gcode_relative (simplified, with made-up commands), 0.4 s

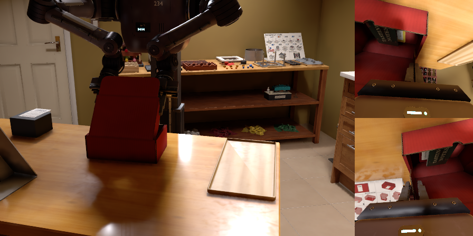R 437 -110 1060, 72 1 -70, 3 100 5, 20. L 437 108 1061, 74 3 -67, -9 99 -6, 2. Base. Camera 1645 437 1445, -93 -20 -31, -21 98 0

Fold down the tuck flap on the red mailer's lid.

T1 G91 G1 X-22.7 Y-8.2 Z33.9 A1.6 B4.5 C1.7 S39.9
T2 G91 G1 X-0.1 Y0.7 Z-0.3 A0.0 B0.0 C0.0 S0.5
